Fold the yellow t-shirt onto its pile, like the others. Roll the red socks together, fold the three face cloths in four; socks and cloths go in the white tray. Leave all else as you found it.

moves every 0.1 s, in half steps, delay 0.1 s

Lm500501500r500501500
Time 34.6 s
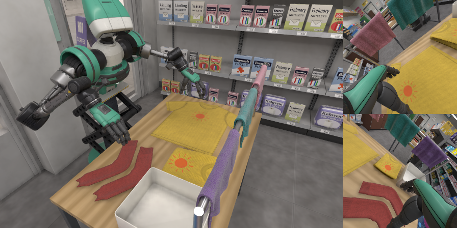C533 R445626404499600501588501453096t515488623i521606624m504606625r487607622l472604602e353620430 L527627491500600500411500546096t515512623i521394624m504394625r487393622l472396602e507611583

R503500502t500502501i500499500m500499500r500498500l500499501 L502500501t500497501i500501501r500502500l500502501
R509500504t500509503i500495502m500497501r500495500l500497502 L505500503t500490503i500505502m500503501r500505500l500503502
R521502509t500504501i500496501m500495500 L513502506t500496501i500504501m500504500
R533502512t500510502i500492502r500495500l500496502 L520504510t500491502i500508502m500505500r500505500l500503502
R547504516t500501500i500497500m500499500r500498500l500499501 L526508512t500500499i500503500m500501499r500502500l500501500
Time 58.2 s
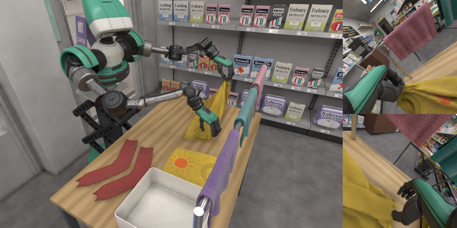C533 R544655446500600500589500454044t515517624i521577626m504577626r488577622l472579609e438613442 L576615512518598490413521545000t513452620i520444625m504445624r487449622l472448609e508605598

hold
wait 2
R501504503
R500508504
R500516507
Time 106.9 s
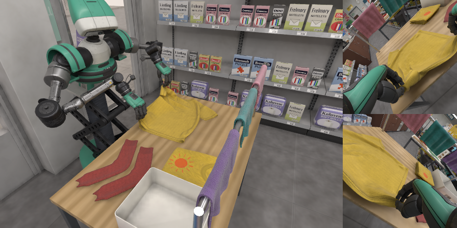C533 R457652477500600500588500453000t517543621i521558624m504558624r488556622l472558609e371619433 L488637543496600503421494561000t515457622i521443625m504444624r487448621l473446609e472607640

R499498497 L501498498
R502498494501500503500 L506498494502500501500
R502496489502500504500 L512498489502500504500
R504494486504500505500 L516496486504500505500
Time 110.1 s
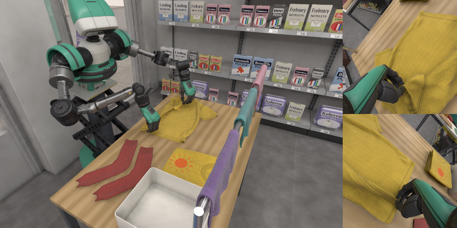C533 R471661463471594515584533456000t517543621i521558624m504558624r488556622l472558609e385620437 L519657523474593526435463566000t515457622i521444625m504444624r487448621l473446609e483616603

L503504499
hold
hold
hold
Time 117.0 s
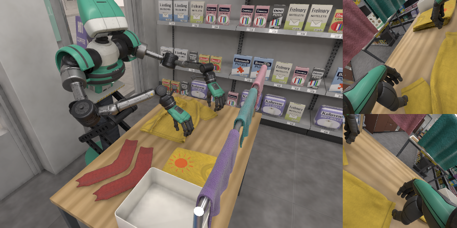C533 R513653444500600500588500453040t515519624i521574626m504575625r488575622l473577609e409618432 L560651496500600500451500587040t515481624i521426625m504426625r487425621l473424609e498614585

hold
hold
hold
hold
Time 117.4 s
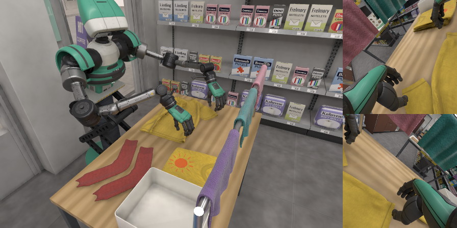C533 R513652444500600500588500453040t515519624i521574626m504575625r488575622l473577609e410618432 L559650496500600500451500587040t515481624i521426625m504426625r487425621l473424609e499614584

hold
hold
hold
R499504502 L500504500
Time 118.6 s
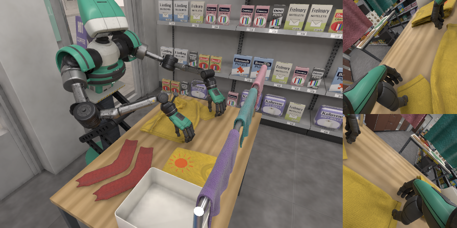C533 R514663445500600500589500453040t515519624i521574626m504575625r488575622l473577609e410622433 L561660496500600500452500588040t515481624i521426625m504426625r487425621l473424609e498617583

R500516500 L500516500
R500506500
L500502500
R500502500
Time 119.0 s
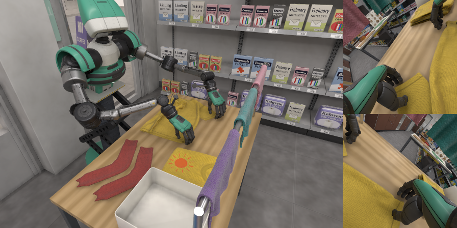C533 R514666445500600500588500453040t515519624i521574626m504575625r488575622l473577609e409623434 L561663496500600499452501588040t515481624i521426625m504426625r487425621l473424609e497618582

Lt500500501
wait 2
Lt499500500
Rt500502501i500497500m500497500r500497500l500498500 Lt500498500i500502500m500502500r500502500l500502500
Rt501503500m500499500r500493500l500494500 Lt500496499i500501500m500501500r500506500l500505500
Rt501508499i500495499m500498499l500494500 Lt500491499i500503500m500502500l500505500
Rt500502500i500499500m500499500r500500499l500500499 Lt500498500i500500501m500501500r500502500l500502500
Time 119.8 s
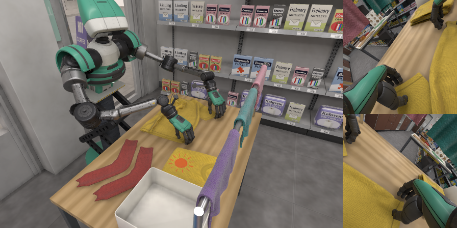C533 R514666445500600500588500453037t515520625i521572626m504573625r488572622l472574609e409623434 L561663496500600500452500588037t515480625i521427625m504427625r487427621l472425609e497618582

Rt500502500i500498500m500497500r500500499l500500499 Lt500496500i500502500m500502500r500502500l500503500
Rt500501500m500499500r500497500l500497500 Lt501492498i500505499m500504499r500503500l500504500
Rt500506499i500495499m500498499r500495500l500495501 Lt501489497i500507498m500504499
Rt500501500i500499500m500499500r500498500l500498501 Li500506499m500504499r500503500l500503500
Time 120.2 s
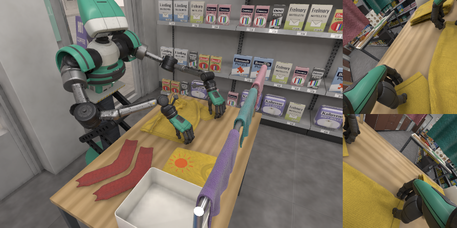C533 R514666445500600500588500453032t515523624i521570626m504571625r488569621l472571609e409623434 L561663496500600500452500588030t515474624i521429625m504429625r487432621l472430609e497618582

Rt500504499i500498499m500499500r500497500l500497500
Rt501507499i500496500m500498500 Lt500497500i500502500m500502500r500502500l500502500
Rt501510498i500495499m500497499 Li500502500m500502500r500502500l500502500
Rl500499500 Lt500498500
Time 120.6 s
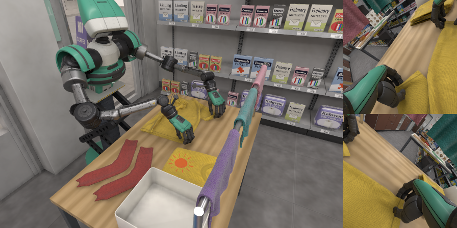C533 R514666445500600500588500453026t515527623i521566625m504570625r488565621l472567609e409623434 L561663496500600500452500588016t516465621i521435624m504433624r487435621l472433609e497618582

Rt500506499i500496499m500497500r500498500l500498500 Lt500497500i500502500m500502500r500503500l500502500
Rt500504499m500497500l500497500 Li500502500m500502500l500502500
Rr500497500 Li500502500m500502500l500502500
Rt500503500i500498500m500498500l500498500 Lt500498500i500502500m500502500r500502500l500502500
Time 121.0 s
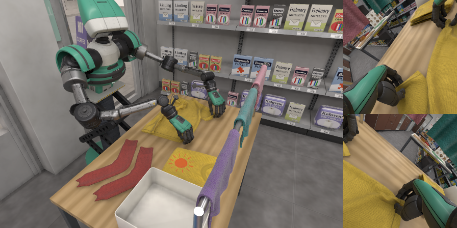C533 R514666445500600500588500453013t516536622i521561624m504566624r488563622l472565609e409623434 L561663496500600499452501588011t516462622i521438624m504435624r487438621l472435609e497618582

Rm500498500r500498500l500498500 Lt500498500i500502500m500502500l500502500
Rt500502500i500498500m500498500r500498500 Lt500497500i500502500m500502500r500502500l500502500
Rt500503500i500497500m500497500r500498500l500498500 Lt500497499i500502499m500502500r500502500l500502500
Rt500503499r500498500l500498500 Li500502499m500502500r500502500l500502500
Rt500503499i499497500m500498500r500498500l500498500 Li500502500m500502500r500502500l500502500
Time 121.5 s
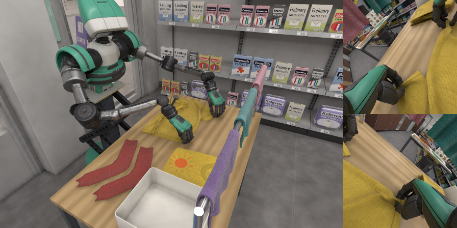C533 R514666445500600500588500453007t516539622i521558624m504562624r488559622l472561609e409623434 L561663496500600499452501588004t516459622i521441624m504439624r487441621l472439609e497618582

Rt500503499i499497499m500498500r500497500l500497500 Lt500498500
hold
Rt500503499 Li500502500m500501500r500501500l500501500
Rm500499500 Lt500497499i500503499m500502499r500502500l500502500
R500498500 L500498500m500502500
R500496500i500497500 L502496501m500502500
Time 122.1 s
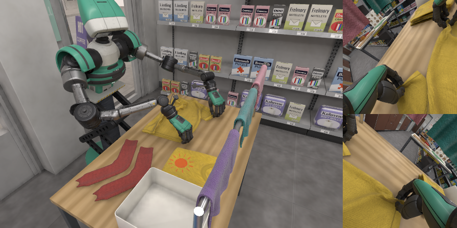C533 R514666445500600500588500453003t516540621i520557624m504560625r488556621l472558609e409623434 L561663496500600499452501588002t516458622i521442624m504441624r487443621l472442609e497618582

R500494500m500499500 L502492501
R500492500t500503500r500499500 L502488501
R500488500i500497499m500498500l501499500 L502484501t500497499r500501500
R500488500t500504500i500496499r500498500l501498500 L502480501
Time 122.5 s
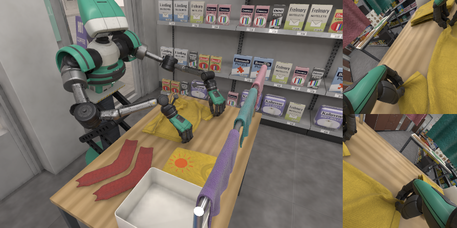C533 R514665445500600500588500453002t516540622i520557625m504559625r488556622l472558609e409623434 L561662496500600499452500588001t516458622i521442624m504442624r487444621l472442609e497618582

R500486500498500499500t501504499 L501476503497498498500
R498486499498500496500t501505498m500498499r500498500l500498500 L501470503493496496500
R498482499498500496500i500495498m500497499r500498500l500498500 L501468506492494495500
R498482499498500496500 L501464506492492495500
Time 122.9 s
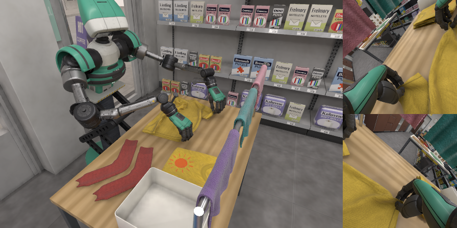C533 R514662444502600499588498453001t516541622i521557625m504558625r488554622l473556609e409622433 L562657496502600497451504587001t516458622i521442624m504442624r487445621l472442609e498617584

R500482500497500493500 L501464506490492493500
R500484500497500493500 L501464506490492493500
R498486499498500496500 L500468504490494493500
R500484500498500496500 L501472503492494495500
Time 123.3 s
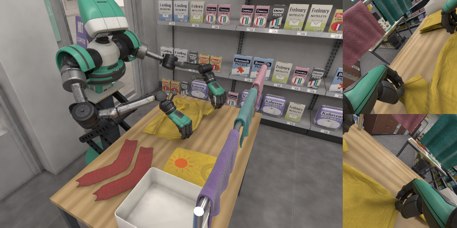C533 R514659444505600497588494454001t516541622i521557625m504557624r488553622l473555609e408622433 L562649497507599490447512584001t516458622i521442624m504442624r487445621l472442609e498618589

R501488498498500496500 L501478503493496496500
R501492498 L501484503495496497500
R498496499 L501490503
hold
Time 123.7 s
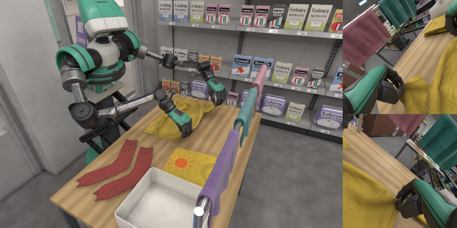C533 R515657444507600496588492454001t516541622i521557625m504557624r488553622l473555609e408621432 L563645498510598486444517581001t516458622i521442624m504442624r487445621l472442609e497618592

hold
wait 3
R499498502 L496496502500498500500
R497496501 L492490505498496499500
R494492501499500497500 L487484509498494499500e501494520
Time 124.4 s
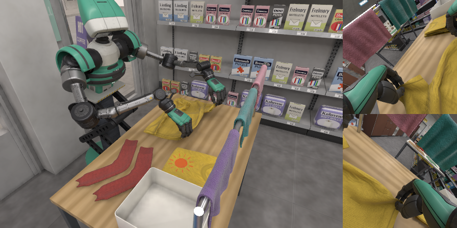C533 R514656444507600496588492454001t516541622i521557625m504557624r488553622l473555609e408621432 L562645498510598486444517581001t516458622i521442624m504442624r487445621l472442609e497618593

R490490501 L482478512498490499500
R487490501t500505499 L478474516498486499500
R487490501e491490492 L472472518498484499500
R487490501 L471472519498484499500
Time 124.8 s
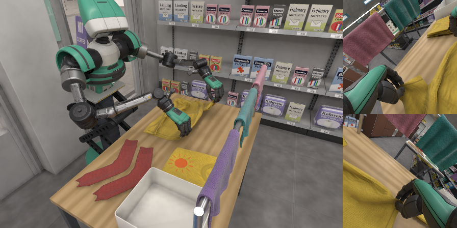C533 R513655444508600496588491454001t516541622i521557625m504557624r488553622l473555609e406621431 L559641500512598485439519577001t516458622i521442624m504442624r487445621l472442609e497617598

R487490501498500499500 L471472519498484499500
R485492505t500506498 L471480519498484499500
R486492503i500494498 L469484518498484499500
R486494503 L470490517498486499500
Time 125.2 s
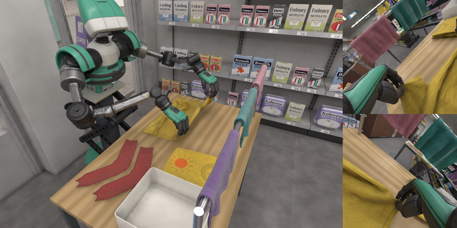C533 R510653444509599495588490454001t516541623i521557625m504557624r488553622l473555609e404620430 L553636504515598485431521569001t516458622i521442624m504442624r487445621l472442609e496617603

R486496503499500497500 L470492517498486499500
R487496506 L472496518498486499500
R487496506498500496500 L472494518499484497500
R486496507498500496500 L469496518499484497500
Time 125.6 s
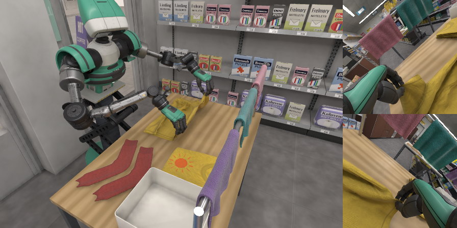C533 R508652445510599495588489454001t516541623i521557625m504557625r488553622l473555609e401620429 L548635507517597486424523561001t516458622i521442624m504442624r487445621l472442609e495618607

R484498506498500496500 L468496517499484497500
R484498506498500496500 L468496517499484497500
R484498506498500496500 L468496517498486499500
R484498506498500496500 L468498517498486499500
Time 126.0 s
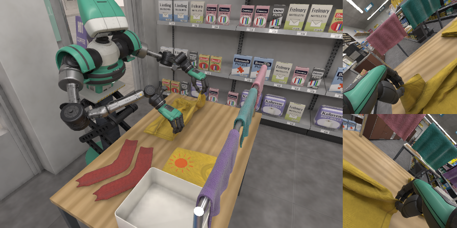C533 R505652446513599493588485454001t516541623i521557625m504557625r488553622l473555609e398620428 L541634511521597487418525552001t516458622i521442624m504442624r487445621l472442609e493619610

R486498507498500496500 L469498518499486497500
R486500507498500496500 L468502517499488497500
R484502506 L469504515499488497500e497500512
R483504508498500496500 L466508516500488500500
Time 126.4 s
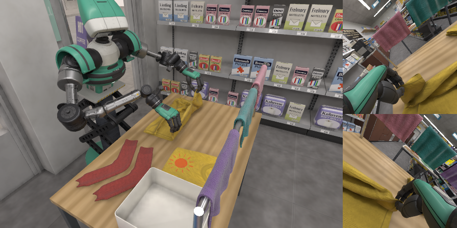C533 R502652448516598491587482454001t516541622i521557625m504557625r488553622l473555609e395621427 L535634515524596488414527544001t516458622i521442624m504442624r487445621l472442609e492621613

R482506510498500496500 L466512516500488500500
R482506510498500496500 L466516516500490500500
R483506508498500496500 L468518517499490497500l500501500
R483508508499500494500 L468520517499492497500
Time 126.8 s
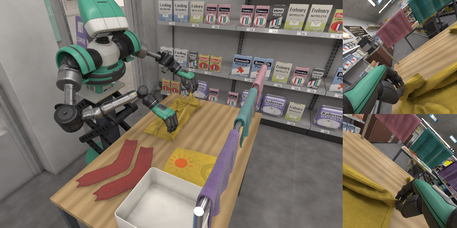C533 R499653449518598490587479454001t516541622i521557625m504557625r488553622l473555609e392621427 L528636518525596489411528537001t516458622i521442624m504442624r487445621l472442609e490622615

R483510508499500494500 L469522515501492498500
R483510508498500496500 L470522514500492500500
R486510507498500496500 L472522513500492500500
R487510506498500496500 L475524513500492500500
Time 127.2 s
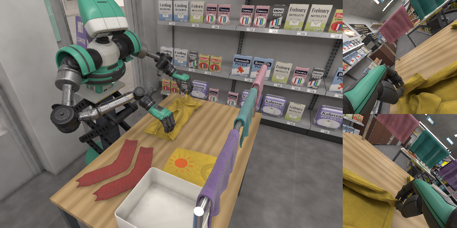C533 R495654451522597489586475455001t516541622i521557625m504557625r488553622l473555609e388622427 L522641521528596491410529531001t516458622i521442624m504442624r487445621l472443609e488624617

R487512506496500495500 L477526514501492498500
R486514507496500495500 L475528513501494498500
R486516507497500493500 L475530513501494498500
R486518507 L476532511498494499500
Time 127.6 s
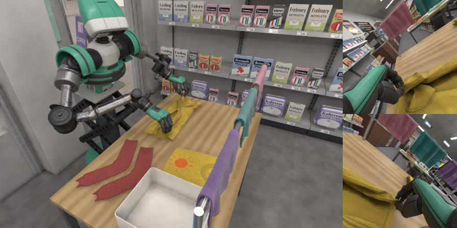C533 R493657452525596486585472455001t516541622i521557625m504557625r488553622l473555609e385623427 L517646524529595492408530526001t516458622i521442624m504442624r487445621l472443609e486626618

R488518507499500494500e487498499 L477532509498494499500
R490516505496500495500 L479530510500494500500
R491512503496500495500 L483524508
R492510505 L488518507500496500500
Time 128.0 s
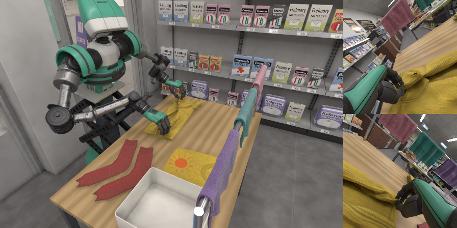C533 R490660453529595485584468456001t516541622i521557625m504557625r488553622l473555609e382623427 L513653526530595493407531522001t516458622i521442624m504442624r487445621l472443609e483629620

R495508504 L492512505
L496506502
hold
L500500500
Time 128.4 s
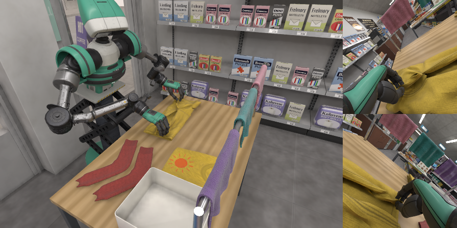C533 R489662454530594484583466456001t516541622i521557625m504557625r488553622l473555609e381624427 L511655527530595493407531521001t516458622i521442624m504442624r487445621l472443609e482630620

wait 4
R502500497 L503502499e506494499
R505502496 L505504496
R508504495 L508504495
R507504497t500505499 L508504495
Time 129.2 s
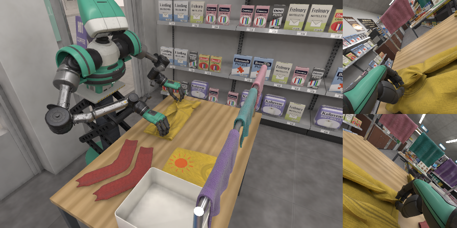C533 R490662454530594484583466456001t516541622i521557625m504557625r488553622l473555609e381624427 L512656527530595493407531521001t516458622i521442624m504442624r487445621l472443609e483629620

R504502498t500504499i499495499
hold
Rt500501499i499497499m500499500r500502500l500502500 Lt500500501i500501500r500499500l500498500
Rt500496501i500501500m500502501r500505500l500505500 Lt500505502i500499501m500499501r500496500l500496500
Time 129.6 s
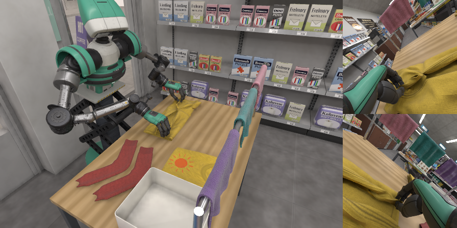C533 R491663453530594484583466456001t515541623i521556625m504557624r488553622l473555609e382624427 L513657526530595493407531521001t516458622i521442624m504442624r487445621l472443609e483629620

Rt500493502i500504500m500503501r500508500l500506500 Lt499508502i500498501m500498501r500495500l500494500
Rt500493501l500506500 Lt499508502r500495500
Rt500495501m500502500
Ri500502500m500502500r500502500l500503500 Lt500504501i500497501m500497500r500497500l500497500
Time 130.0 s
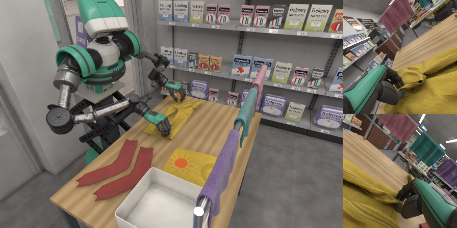C533 R491663453530594484583466456010t515534624i521560625m504560625r488560621l473561609e382624427 L513657526530595493407531521010t515465624i521441625m504440625r487440621l472437609e483629620

Rt500497500i500503500m500504500r500503500l500504500 Lt500504500i500496500m500496500r500497500l501497500
Rm500503500 Lm500497500
Ll500499500
Rt500498500i500502500m500502500r500502500l500502500 Lt500502500i500498500m500498500r500498500l500498500
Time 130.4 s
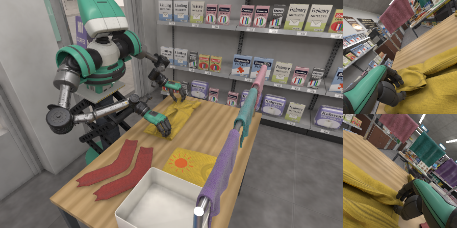C533 R491663453530594484583466456017t515531624i521563625m504563625r488563622l473566609e382624427 L513657526530595493407531521018t515470624i521437625m504437625r487436621l473434609e483629620

Rt500496500i500504500m500503500r500504500l500503500 Lt500503500i500497500m500497500r500497500l500497500
Rr500503500 Ll500497500
Ri500502500
Rt500498500i500502500m500502500r500502500l500502500 Lt501502500i500498500m500498500r500497500l500497500
Rt500497500i500503500m500503500r500503500l500504500 Lt501503500i500497500m500497500r500496500l500497500
